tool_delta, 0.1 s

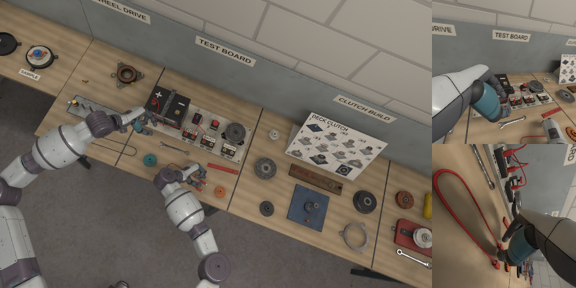R 158 1561 304, 61 72 -34, 53 -5 85, 12, tips 21 35 153, 23 81 155, 9 55 93. L -93 1302 482, 58 78 -21, -33 -1 -95, 12, tips 22 -35 153, 23 -80 155, 9 -54 92. Base. Camera 1585, 14 94 30, 99 -15 0

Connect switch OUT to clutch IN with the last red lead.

R504500504500500500500t500500500i499500500m500500499 L500500500500500500501t500500500i500500499m500500500 B500500500
